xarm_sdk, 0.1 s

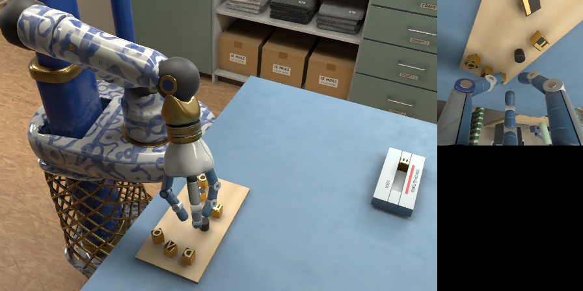R 308 -369 934, 19 -32 -93, 98 -2 21, 30, tips 0 -23 147, 20 12 147, -19 11 146. Base. Camera 504 -903 1604, -20 72 -66, 96 27 0
arm.set_servo_cartesian([307.7, -369.3, 934.4, 167.2, 17.8, 84.9])
arm.set_gripper_position(178)
arm.move_thumb(0.0, -22.8, 146.6)
arm.move_index(20.5, 11.5, 147.0)
arm.move_middle(-19.4, 11.1, 146.1)
base.move(0.0, 0.0, 0.0)

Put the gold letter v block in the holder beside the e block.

arm.set_servo_cartesian([276.0, -398.2, 926.2, 170.9, 19.9, 93.1])
arm.set_gripper_position(176)
arm.move_thumb(0.0, -22.7, 146.7)
arm.move_index(20.4, 11.5, 147.0)
arm.move_middle(-19.4, 11.0, 146.2)
base.move(0.0, -0.1, 0.0)
